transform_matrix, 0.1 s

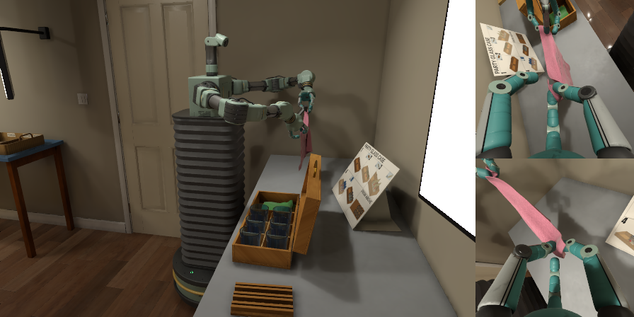R 533 -101 309, 37 74 -56, 29 -66 -69, 16, tips 0 -4 144, 7 8 145, -29 17 147. L 549 98 387, 3 -68 -73, -100 -3 -2, 20, tips 0 5 144, 33 -19 147, -7 -9 145. Base. Camera 573 -1774 670, -21 93 -29, 98 22 -1
right matrix: 0.883 0.291 0.368 0.533 -0.091 -0.663 0.743 -0.101 0.460 -0.690 -0.559 0.309; gripper: 0.016; thumb: 0.000 -0.004 0.144; index: 0.007 0.008 0.145; middle: -0.029 0.017 0.147
left matrix: 0.008 -1.000 0.029 0.549 -0.729 -0.026 -0.684 0.098 0.685 -0.016 -0.729 0.387; gripper: 0.020; thumb: 0.000 0.005 0.144; index: 0.033 -0.019 0.147; middle: -0.007 -0.009 0.145
base: 0.000 0.000 0.000

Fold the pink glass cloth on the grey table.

right matrix: 0.880 0.381 0.285 0.506 0.070 -0.696 0.715 -0.116 0.470 -0.609 -0.639 0.306; gripper: 0.002; thumb: 0.000 0.003 0.140; index: -0.002 -0.001 0.139; middle: -0.030 0.017 0.147
left matrix: -0.042 -0.999 0.019 0.517 -0.739 0.018 -0.673 0.095 0.672 -0.042 -0.739 0.363; gripper: 0.005; thumb: 0.000 -0.002 0.140; index: 0.033 -0.018 0.146; middle: 0.002 0.001 0.138
base: 0.000 0.000 0.001
